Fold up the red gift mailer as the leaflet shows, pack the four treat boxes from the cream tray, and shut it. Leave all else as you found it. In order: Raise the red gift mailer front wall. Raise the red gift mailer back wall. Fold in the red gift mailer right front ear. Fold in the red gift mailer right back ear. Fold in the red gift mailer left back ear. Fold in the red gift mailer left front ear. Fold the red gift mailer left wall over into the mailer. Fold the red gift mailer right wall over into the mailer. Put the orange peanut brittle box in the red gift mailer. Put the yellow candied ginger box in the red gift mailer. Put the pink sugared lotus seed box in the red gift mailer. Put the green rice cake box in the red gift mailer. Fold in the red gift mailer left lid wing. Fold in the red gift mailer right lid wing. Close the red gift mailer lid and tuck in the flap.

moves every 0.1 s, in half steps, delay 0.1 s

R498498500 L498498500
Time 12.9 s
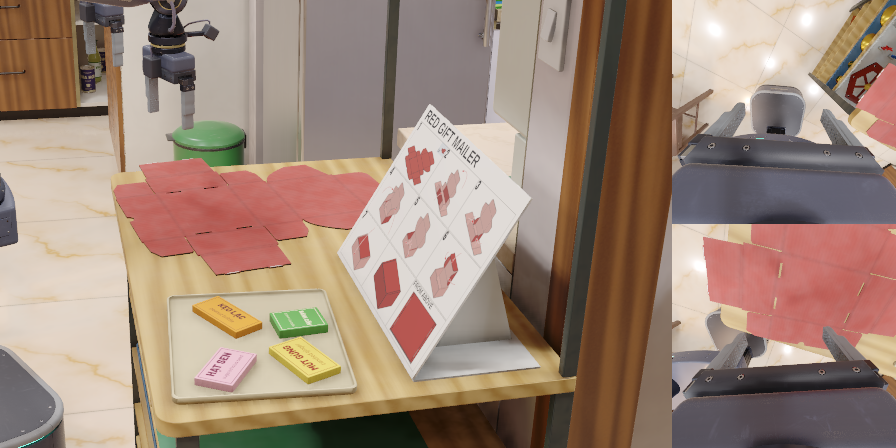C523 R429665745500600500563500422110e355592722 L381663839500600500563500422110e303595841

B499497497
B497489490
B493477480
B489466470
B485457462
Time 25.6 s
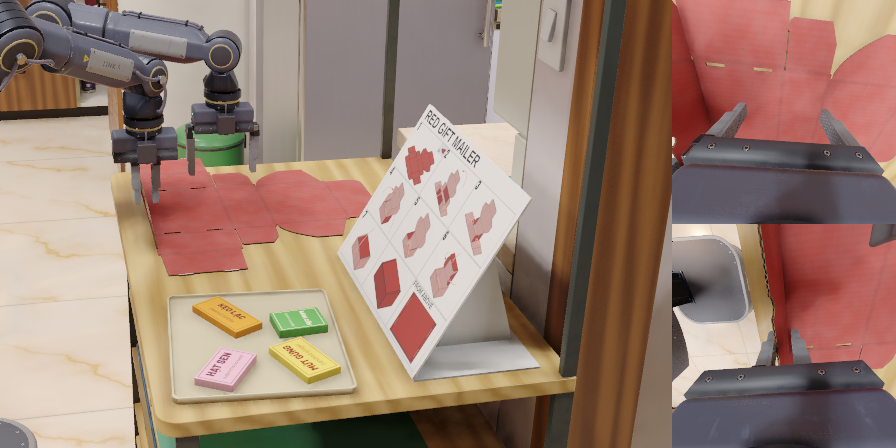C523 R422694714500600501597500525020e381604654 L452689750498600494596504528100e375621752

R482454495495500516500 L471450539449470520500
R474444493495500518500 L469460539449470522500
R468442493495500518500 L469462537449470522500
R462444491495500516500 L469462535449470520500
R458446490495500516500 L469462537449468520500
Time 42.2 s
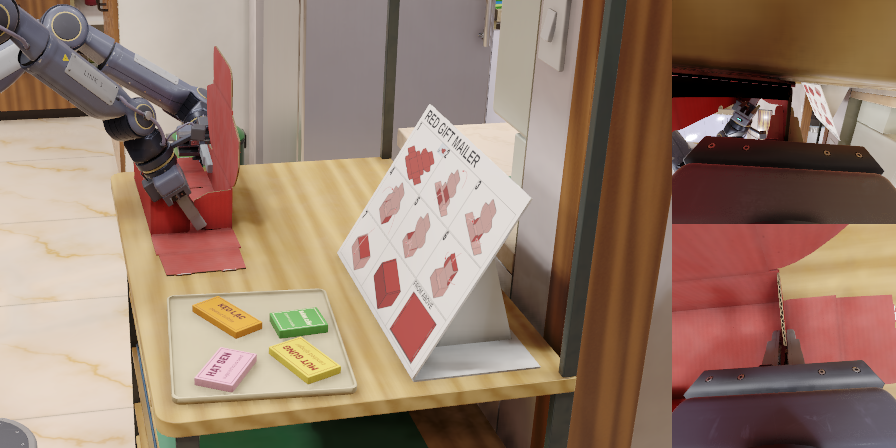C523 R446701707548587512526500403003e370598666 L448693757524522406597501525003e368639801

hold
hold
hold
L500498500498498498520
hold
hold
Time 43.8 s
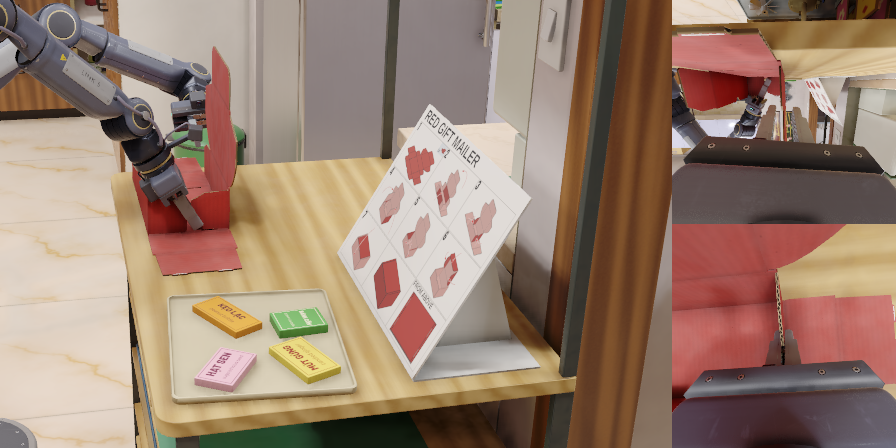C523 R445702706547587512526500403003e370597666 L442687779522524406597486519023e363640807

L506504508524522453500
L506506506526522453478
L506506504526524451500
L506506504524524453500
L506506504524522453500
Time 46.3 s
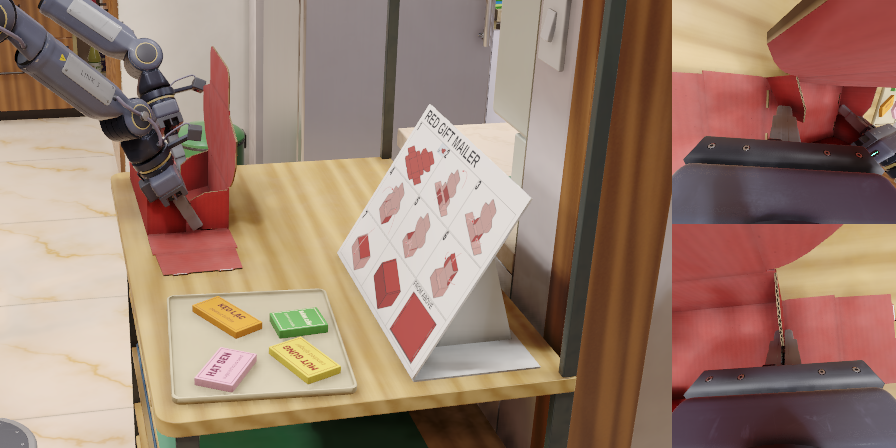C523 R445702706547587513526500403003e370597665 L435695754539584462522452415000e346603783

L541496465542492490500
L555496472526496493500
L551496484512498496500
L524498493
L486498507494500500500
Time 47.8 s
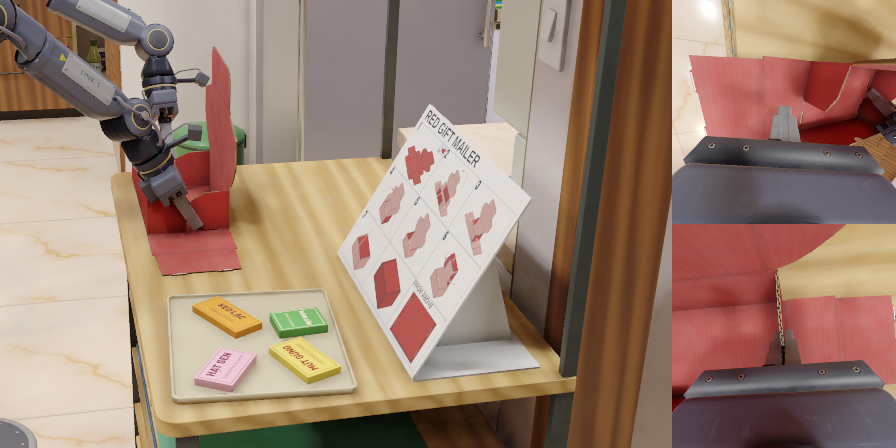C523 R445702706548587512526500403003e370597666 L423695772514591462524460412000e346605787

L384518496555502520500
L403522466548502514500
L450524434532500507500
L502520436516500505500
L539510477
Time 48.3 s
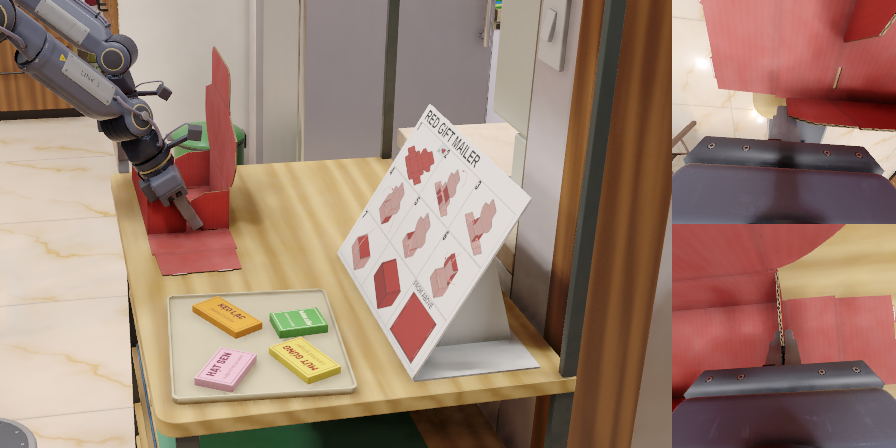C523 R445702706548587513526500403003e370598666 L402701765501600498525498403000e338596774

L560502506
L568500504
L567498486
L561498468
L550498452
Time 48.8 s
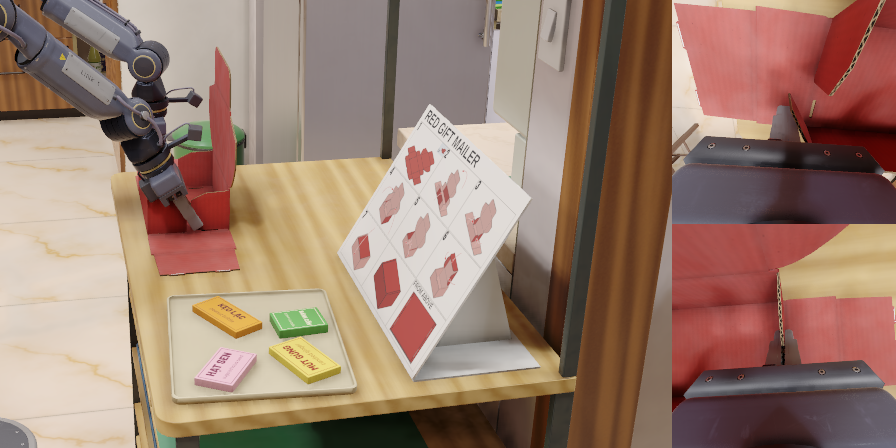C523 R445702706548587512524500403003e370597666 L419702763500600499525499403000e351601770

L534500439
L516500433
L499498428
L480498433
L462498441
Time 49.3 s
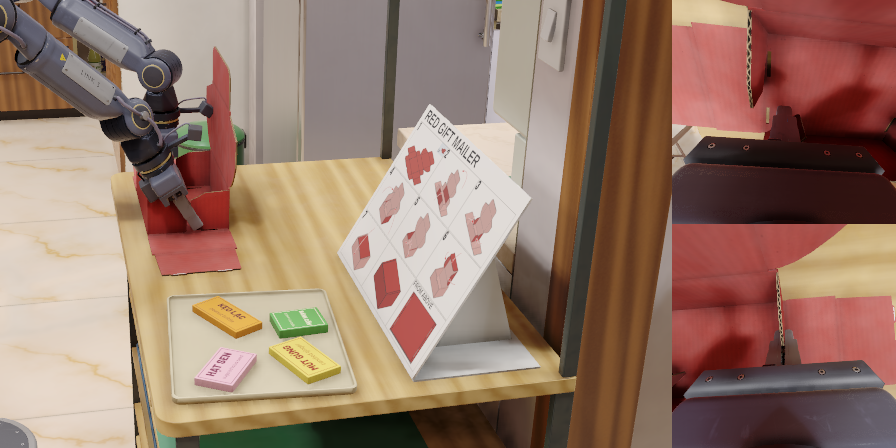C523 R445702706548587512526500403003e370597666 L424702746500600499525499403000e358604762

L460498457
L475500479
L504500510500500500500
L534500553
L543496592498500498500
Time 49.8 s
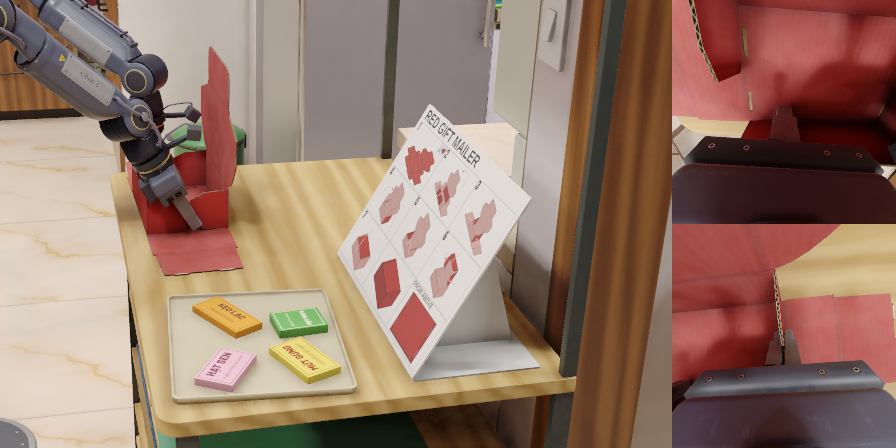C523 R445702706548587513527500404003e370597665 L420702741500600500525499403000e355602759

L518490609492500494500
L494480614482498487500
L484472611471496477500
L488472604463494471500
L494480602459492467500
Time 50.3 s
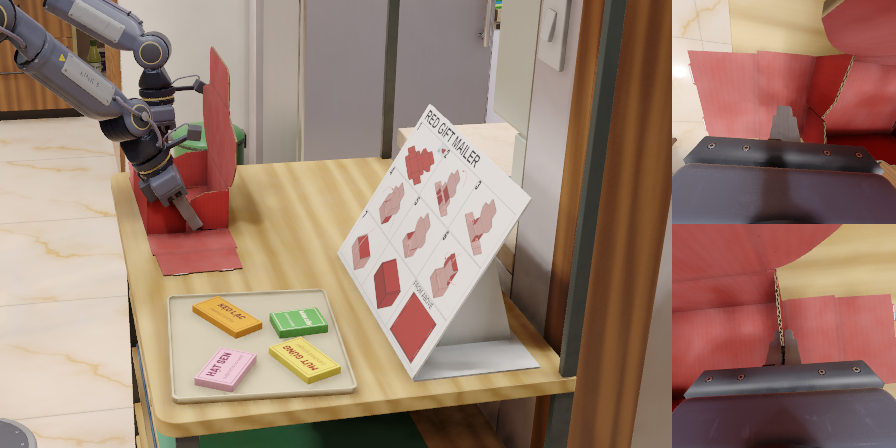C523 R445702706548587513526500403003e370597665 L423697769512598484526481405000e349602776

L500486598459490465500
L503488594459488465500
L503488592459488467500
L503490586463490469500
L504492568471492475500
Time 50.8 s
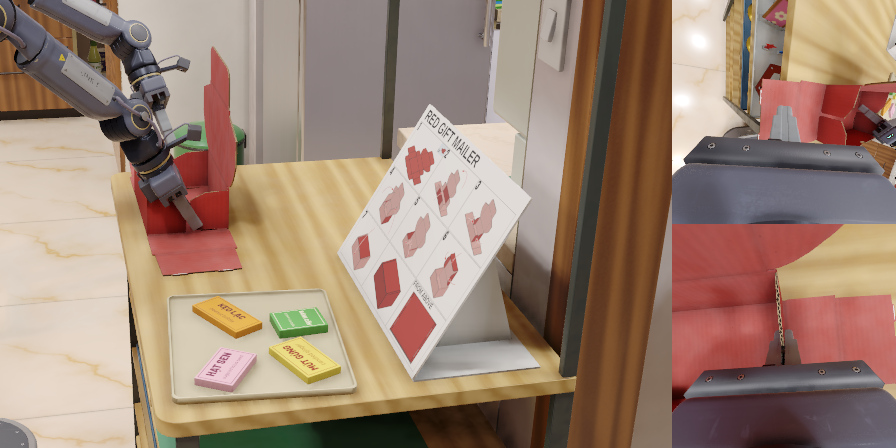C523 R445702706548587513526500403003e370597666 L423694795543577453522441423000e336607799

L502494544481494483500
L501496522488496490500
L498498506
hold
hold
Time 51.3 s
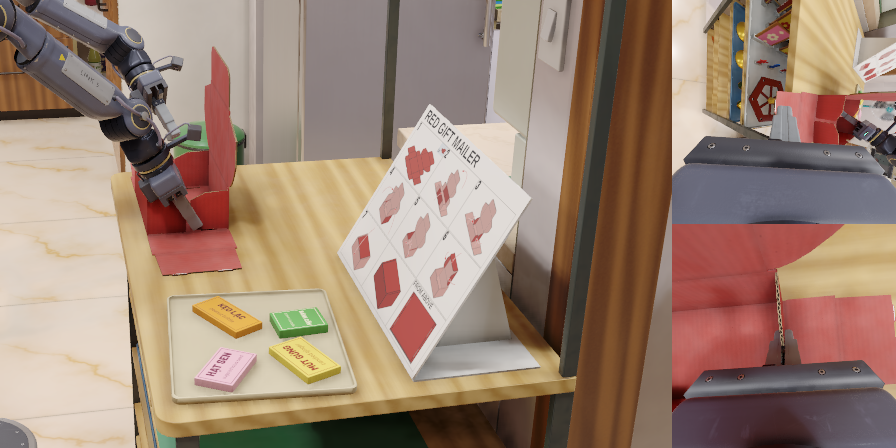C523 R445702706548587513526500403003e370597666 L424693804553565445517429432000e333613808

hold
hold
R500504498508500500500 L494506498
R500504496514500503500 L490516496502498500500
R500504496516500503500 L492528490
R500502496514500503500 L499534484
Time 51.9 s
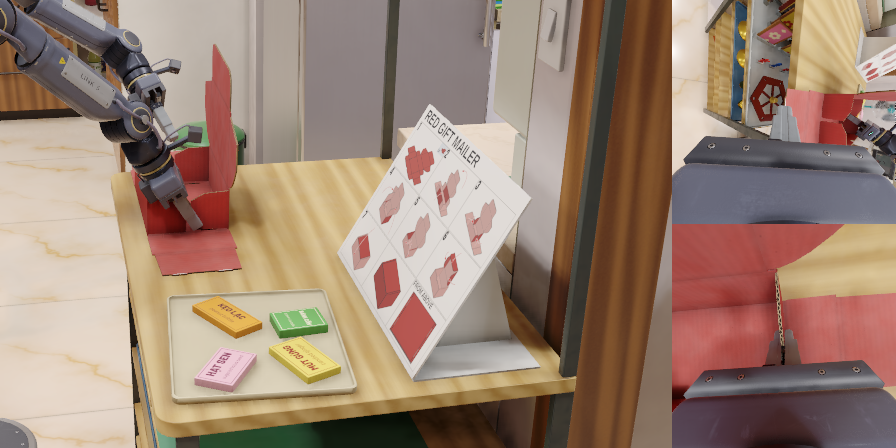C523 R445701706547587518526506404003e371598663 L422696803553565446518429432000e332613808

L505528474
R500502498504500500500 L507516466
L507504464
L507494464
R500504498496500498500 L509464460506500502500
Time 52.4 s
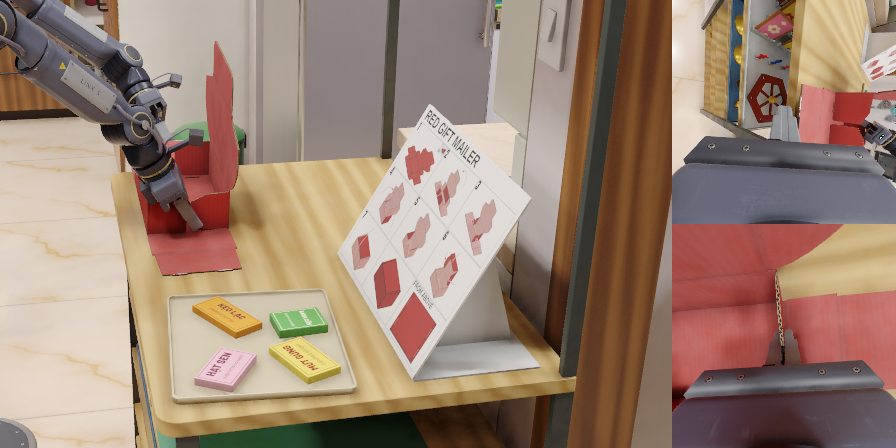C523 R445701706546586522525511404003e372598659 L424701796553565446518429432000e334614808

R500504500490500496500 L510438454512502504540
R498504500486500495500 L512426450520502505540
R498504500486500495500 L512426446528500507540
R498504500490500498500 L514432442538500511540
L516440437544500514540
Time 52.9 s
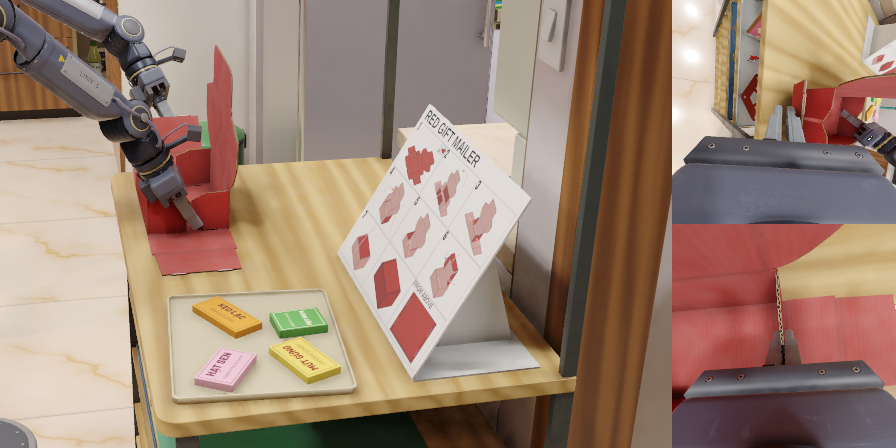C523 R445701706548587514525501403003e370597665 L427685784550576458521443421014e332603796

L516450437552500514540
L516460435558500514531
L516474435558500514500
L518486433556500514500
L516504443536498509500
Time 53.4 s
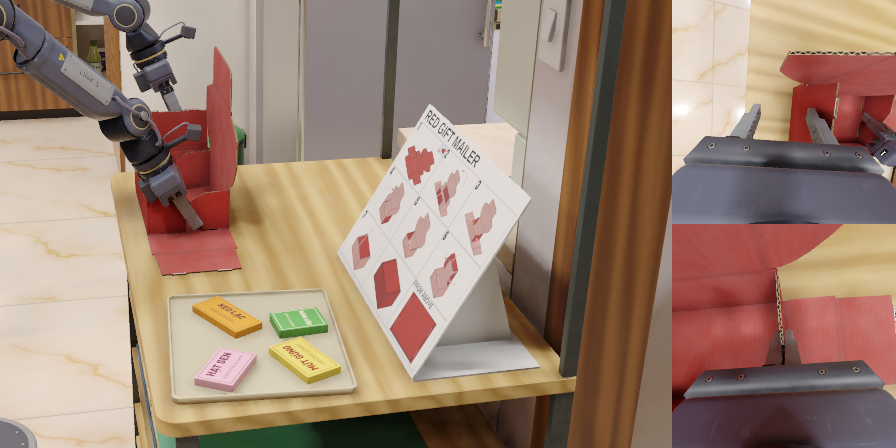C523 R445701706548587513525500403003e369597666 L432675767539592499525489404066e334595776

L514522446
L510536456
L507542462500502500493
L505546470
L505546478498500500486
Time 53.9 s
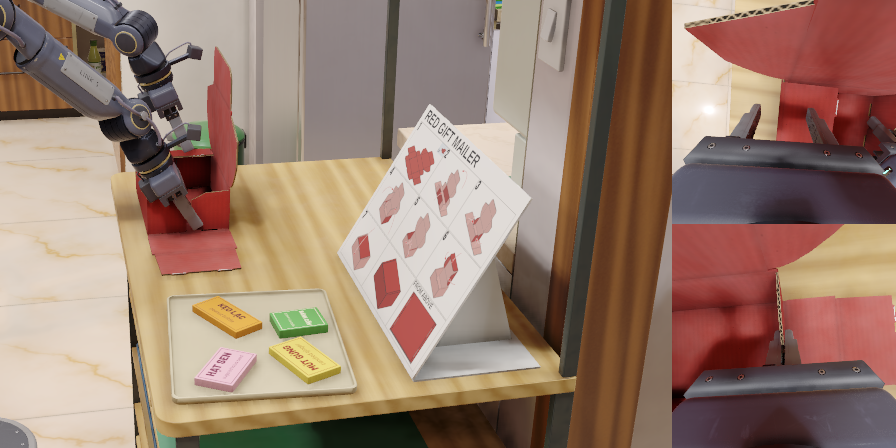C523 R445701706548587513525500403003e369597666 L435682756536593511526501403065e343595765

L503546484
L500544488500502502497
L498542494504502502500
L498540500508500502495
L496540504512500504500
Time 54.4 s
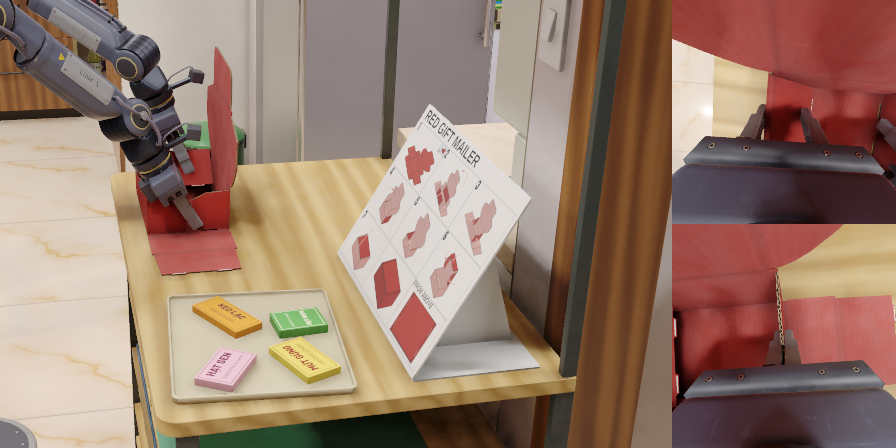C523 R445701706548587513525500403003e369597666 L436692753536592512526502403046e348598761

L496538504516500507491
L496530508516500507500
L498526506516500505490
L498518506512500502500
L496514502506500502490
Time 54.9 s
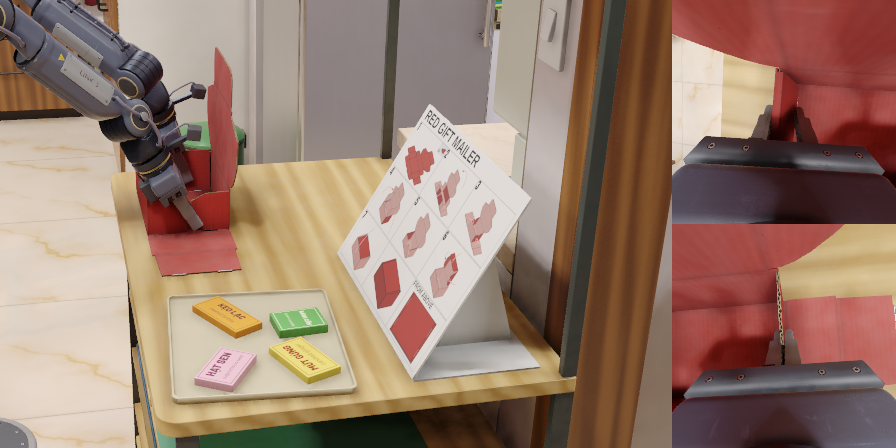C523 R445701706548587513525500403003e370597666 L435697757532591525525517405030e352600755

L496512506504500502500
L496512506506500502490
L496512508
L496512506
L500514508506500494500
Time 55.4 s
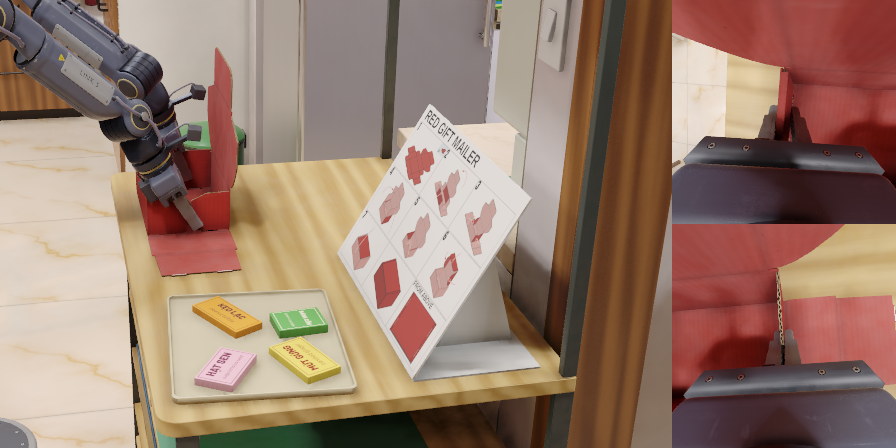C523 R445701706548587512525500403003e370597666 L435697758532591526525519405019e352600754

L504518508510502488500
L506520510513502484508
L508524510511502484500
L506528508508500488500
L504532510508498496510
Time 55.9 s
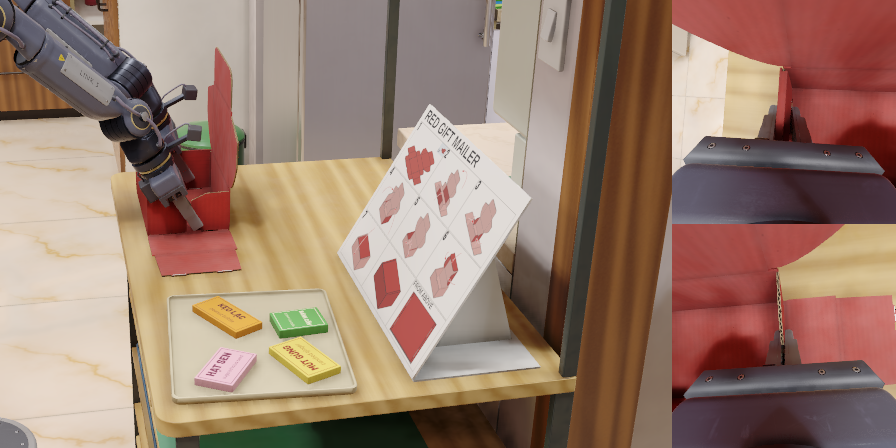C523 R445701706548587512525500403003e370598666 L436698758544586526524517404019e351598752

L500532508508498502505
L502526508
hold
L502524508504498498500
hold
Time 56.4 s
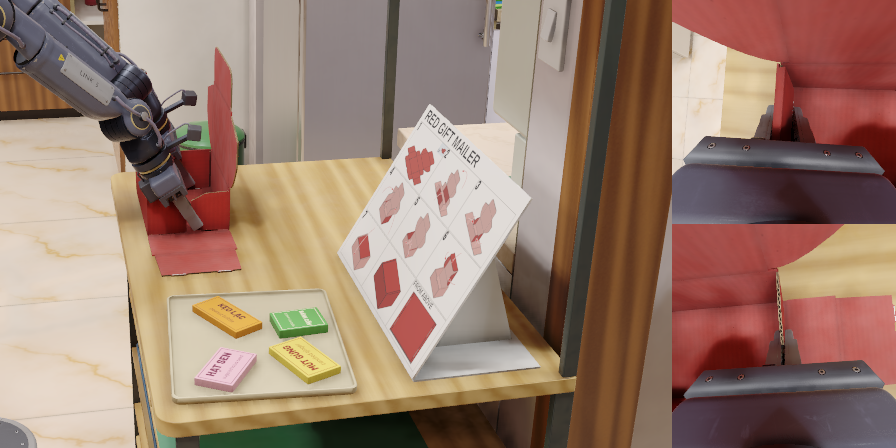C523 R445701706548587513525500403003e370597666 L436700758543586528523520405025e352599750

hold
hold
hold
L502524510
L502526510
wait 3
L502512506502496502500
L502500504502496506491
L502496504502496504500
L500492502502498502500
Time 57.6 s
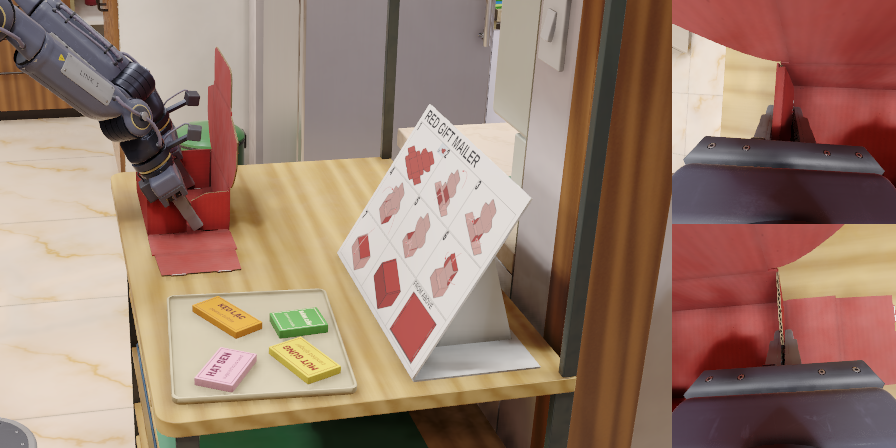C523 R445701706548587512525500403003e369597666 L436700758539588528524520405026e352600751

hold
hold
hold
hold
L504504502506500494500
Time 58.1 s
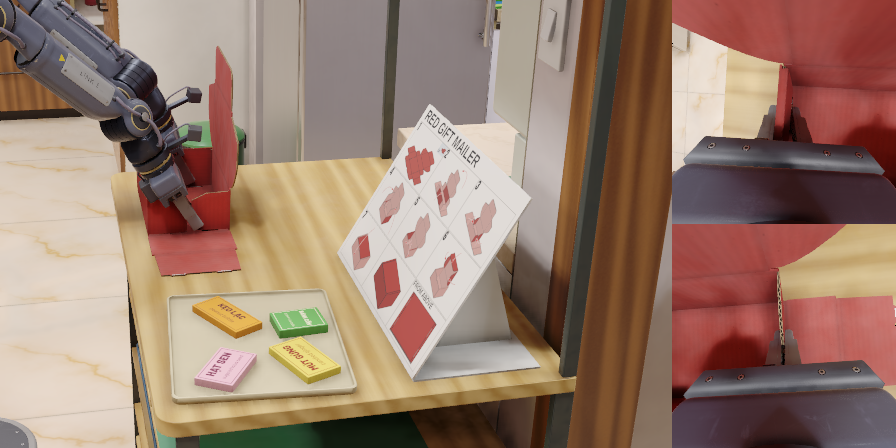C523 R445701706548587513525501403003e370597665 L436699759538588527524519405020e352599753

L506508502508500488495
L504514502508500490500
L504518502
L502520502
L502524502508498496510
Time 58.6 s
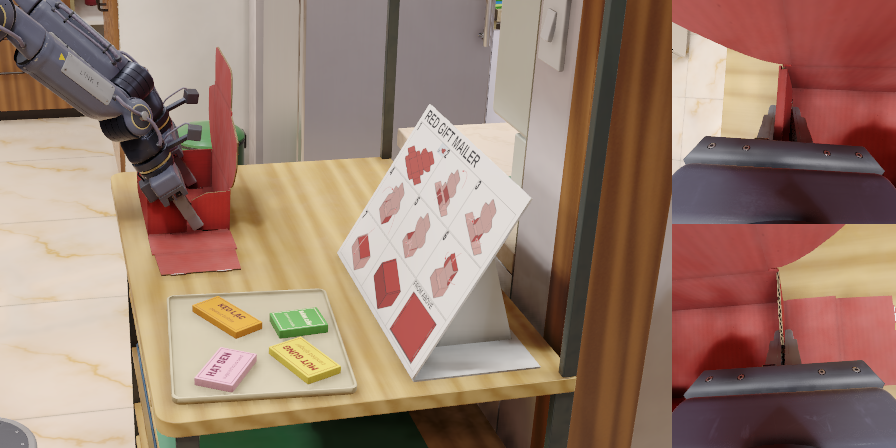C523 R445701706548587512525500403003e370597666 L436700759543586527523518404020e352599752

L502526502508498498505
L500528504
hold
hold
hold
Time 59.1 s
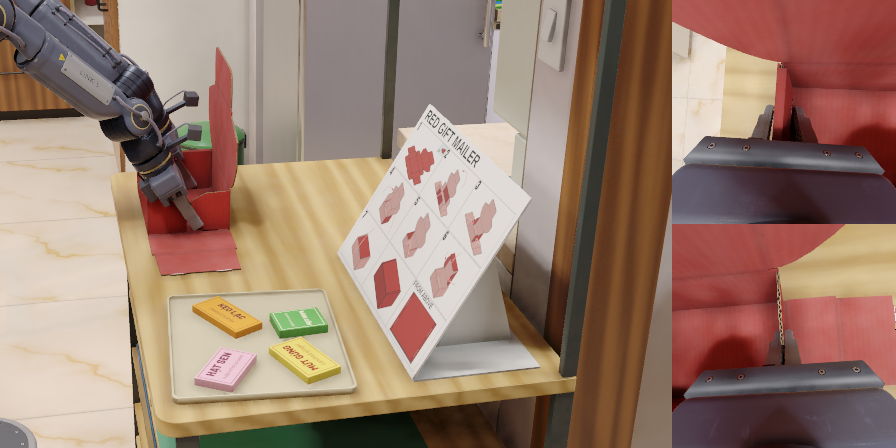C523 R445701706548587512525500403003e370598666 L436701759543586528523520405025e352600751

hold
hold
R498504502500498500521 L498508498490496500500
L494498492478494505493
R496502500 L494498494472496507500
R490492498 L494502492472498507475
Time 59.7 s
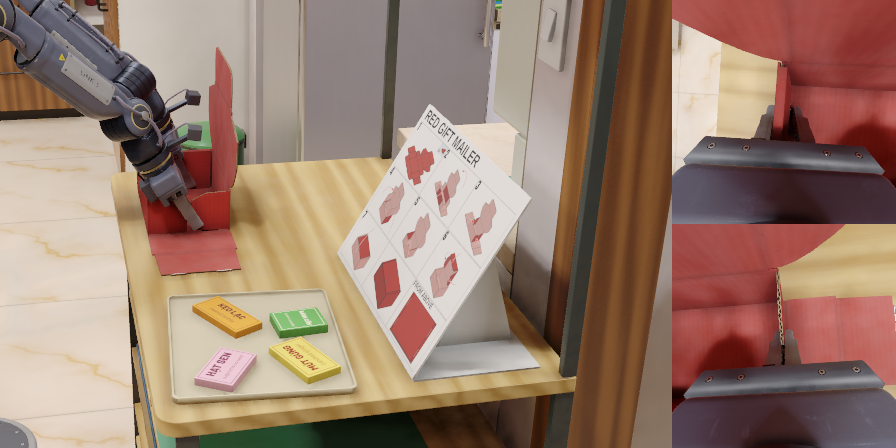C523 R446701706548587512525500403003e369598666 L436701758539589522524513404025e352600755

R470454493 L494502496482498503500
R453414484502498498485
R457406468508500502500 L496496498
R478418451516500509500
R510450432526500513500
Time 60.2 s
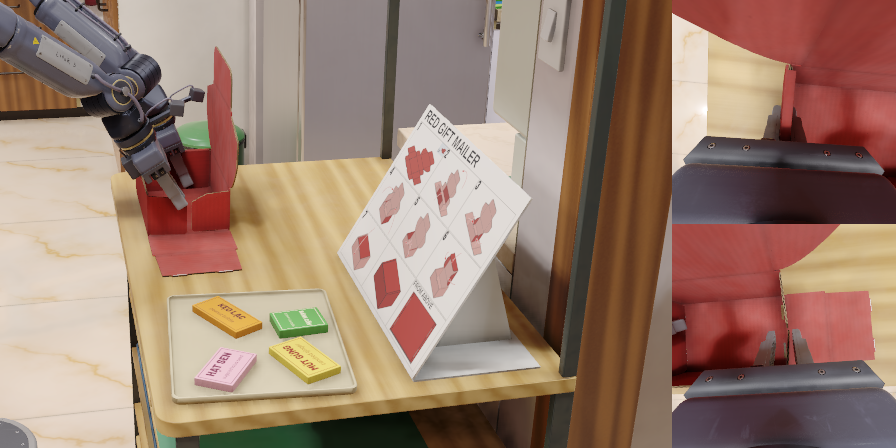C523 R438687703548587515526502403023e359592654 L435701757536593510525501403009e352600763

R537474417533498517500
R551494412537498519500
R551504414539498517500
R549520418541498518500
R549536418543496518500
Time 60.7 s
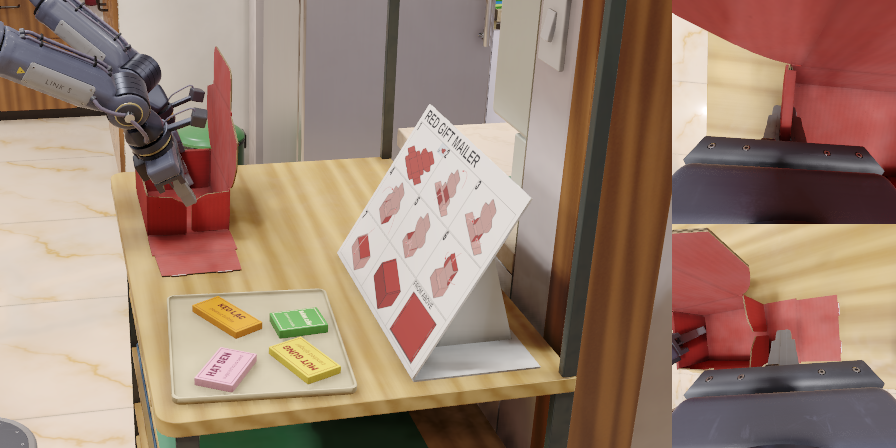C523 R447681682535585540524534409000e361595633 L435701757536593510525501403009e352600763

R549546418545496518500
R543546427541496516500
R532538441532498513500
R519522465520498507500
R509510484510500502500
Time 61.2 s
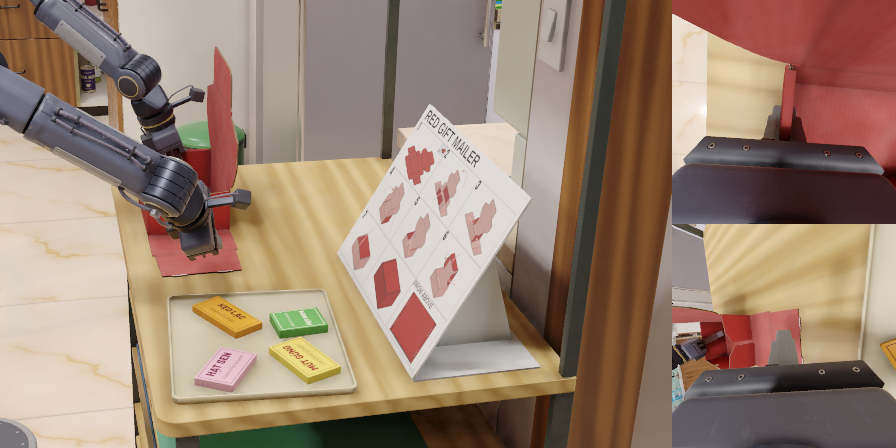C523 R458692663521569570518567428000e378611619 L435701757536593510525501403009e352600763

hold
R498500500
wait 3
R498498502
R498498504 L498500504
hold
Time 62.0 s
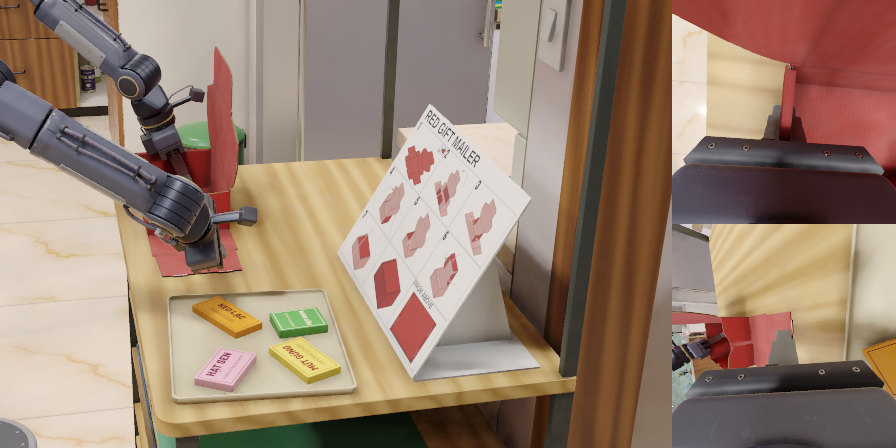C523 R460693660520566573517571431000e380614617 L435701757536593510525501403009e352600763

R498498504
L498498502500500500500
hold
L498498502498500500500
R498506498 L498500502492500498500
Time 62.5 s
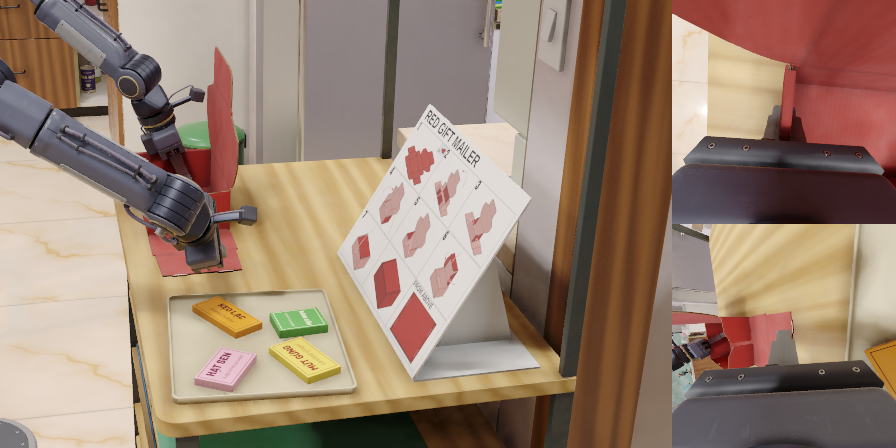C523 R460693661520566573517571431000e380614617 L435701757536593510525501403009e352600764

R498514496 L498500502488500496500
R496528502 L498498504486500495500
R494536512 L498498502486500495500
R491528524 L498498502490500498500
R489514532
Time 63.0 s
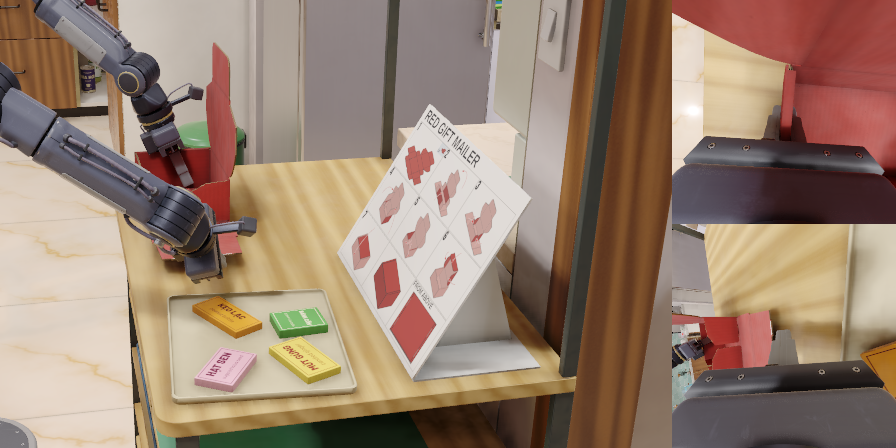C523 R459699661520566573518571431000e382616616 L435702758538592501525491404009e350601769

R489502536500500500500
R489492536
R489466540496500500500 L498498500506500502500
R486438544490500498540 L498498500512500502500
R486424550480500495540 L500498494514500503500
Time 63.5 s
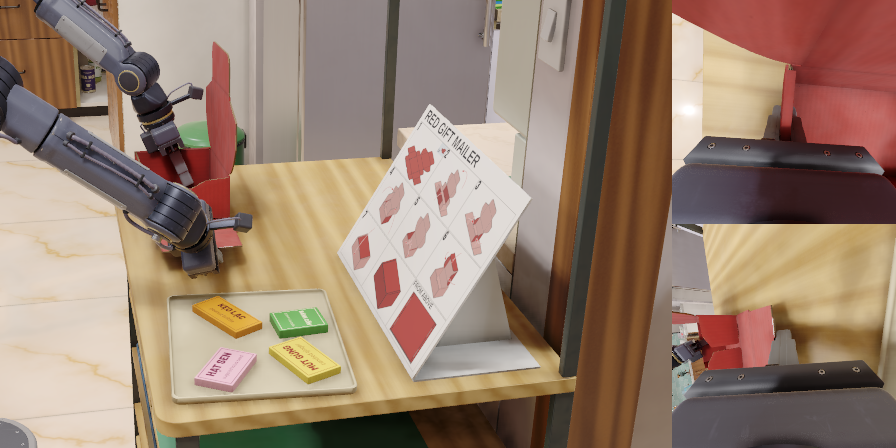C523 R457698670520566572517570431000e381614619 L435702758538593502525492404009e351601769

R484428555470500493540 L500498494510502502500
R484434561462498491540 L498498496506502500500
R480438567456498488540
R480452567448500486534
R482462563444500486500
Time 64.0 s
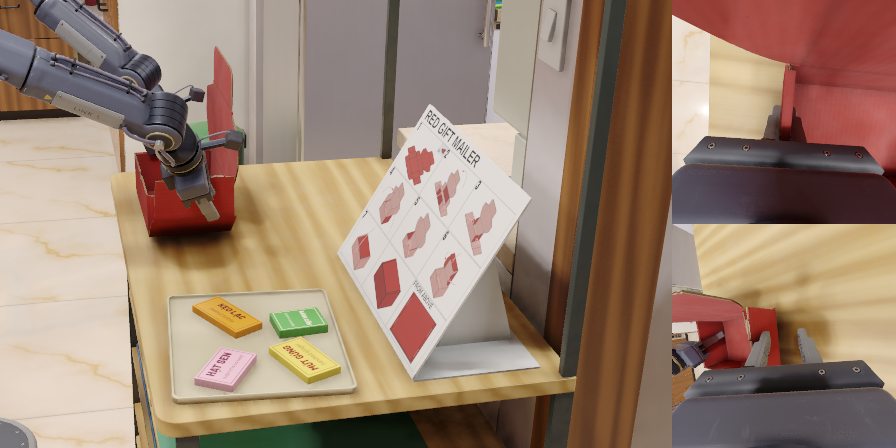C523 R454680684525582551522546414046e370600633 L435702758536593510525501403009e352600763

R484474567442500486500
R484486565445500484500 L500498498500500500500
R484504561462500489500
R486520552
R486534542
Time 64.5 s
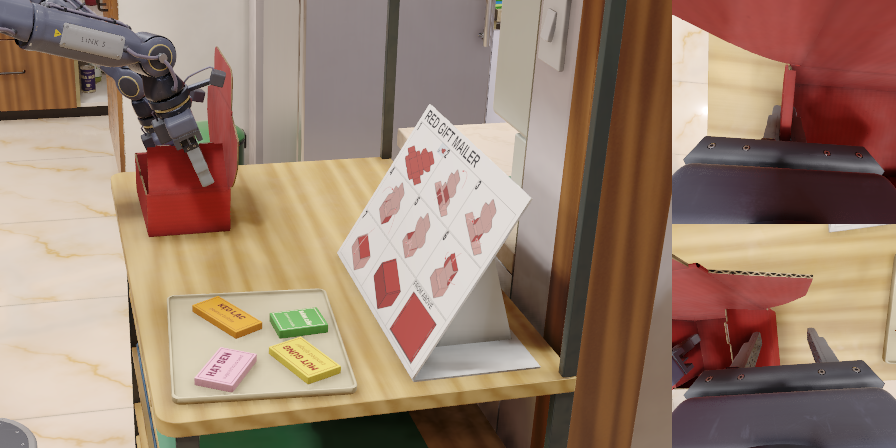C523 R449675701536593511525501403066e366595654 L435702758536593510525500403009e352600764

R489540536500500500493
R489542532
R493542522500500500486
R493544514
R496542510500500500496
